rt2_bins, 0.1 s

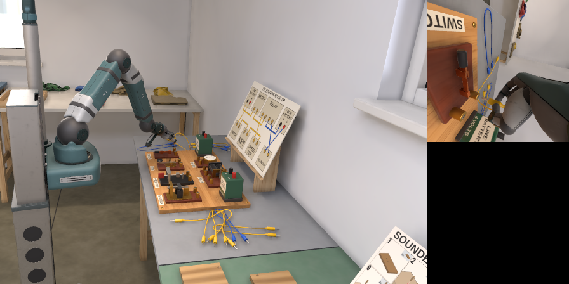R 580 336 95, 84 -9 -54, 11 99 1, 1, tips 18 34 106, 19 56 108, 6 46 61. Base. Camera -13 -1443 755, 39 86 -33, 92 -39 7

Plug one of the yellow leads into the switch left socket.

0 128 128 127 128 128 128 255 128 128 128 128 128 128 128 128 128 128 128 128
